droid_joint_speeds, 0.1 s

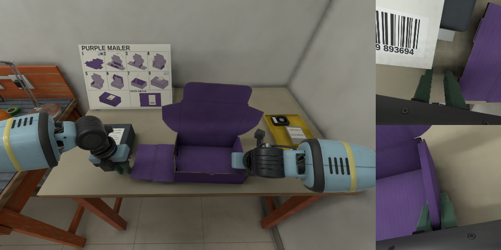R joints 95 47 -103 119 32 -66 90, 490 -187 23, 53 6 -84, -1 -100 -8, 9. L joints 100 51 -101 108 81 -66 57, 449 225 23, 0 -15 -99, -1 -99 15, 20. Torso joints 443. Base. Head 0 47. Camera 173 0 555, 68 0 -73, 0 -100 0

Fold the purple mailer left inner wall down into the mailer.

[0.00, 0.00, 0.00, 0.00, 0.00, 0.00, 0.00, 1.00, 0.00, 0.00, 0.00, 0.00, 0.00, 0.00, 0.00, 0.82, 0.000, 0.000, 0.000, 0.00, 0.00, 0.00]
